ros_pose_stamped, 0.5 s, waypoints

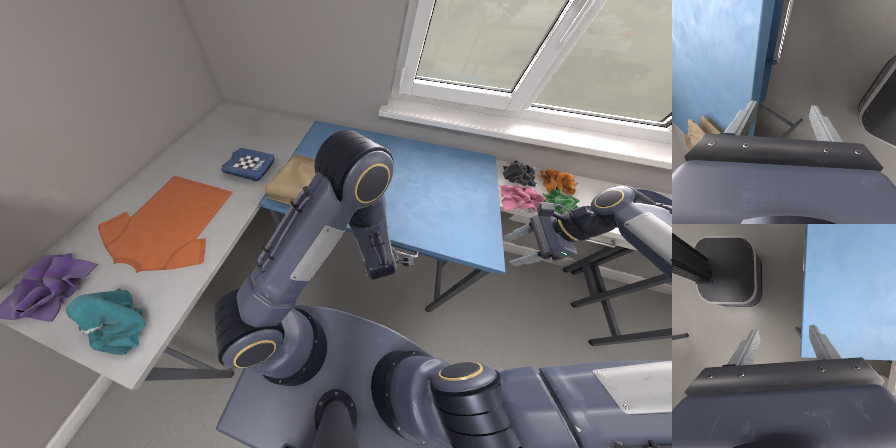R 476 -361 991, -4 34 -94, 100 10 -1, 71. L 415 -2 837, 53 4 -85, -83 -16 -53, 76. Base. Camera 40 20 1556, 53 18 -83, 32 -95 0
right_pose: {position: {x: 0.4757, y: -0.3613, z: 0.9907}, orientation: {x: -0.662, y: -0.729, z: -0.116, w: 0.131}}
right_gripper: {position: 0.0713}
left_pose: {position: {x: 0.4152, y: -0.0020, z: 0.8367}, orientation: {x: -0.735, y: 0.619, z: -0.199, w: 0.194}}
left_gripper: {position: 0.0755}
base: {forward: 0.0000, left: 0.0000, turn_left: 0.000}

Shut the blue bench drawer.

right_pose: {position: {x: 0.4754, y: -0.3610, z: 0.9909}, orientation: {x: -0.662, y: -0.729, z: -0.116, w: 0.128}}
right_gripper: {position: 0.0823}
left_pose: {position: {x: 0.3992, y: 0.0641, z: 0.8893}, orientation: {x: -0.807, y: 0.569, z: -0.131, w: 0.093}}
left_gripper: {position: 0.0825}
base: {forward: -0.0001, left: 0.0000, turn_left: 0.000}
